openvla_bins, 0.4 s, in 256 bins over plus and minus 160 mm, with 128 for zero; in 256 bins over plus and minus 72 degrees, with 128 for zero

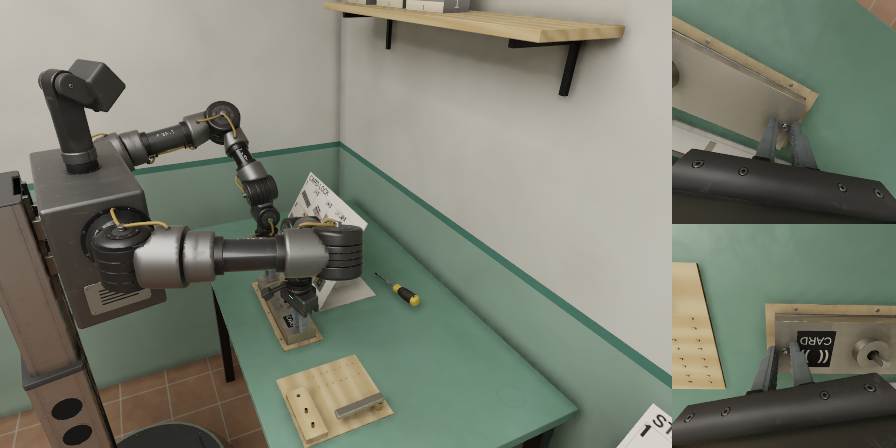R -96 272 1223, -1 88 48, -62 -38 69, 18. L -208 153 1439, 0 88 48, -62 -38 69, 18. Base. Camera 874, 1 -88 -48

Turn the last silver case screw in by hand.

128 127 128 128 111 119 37 129 128 128 128 112 119 36 128 128 128
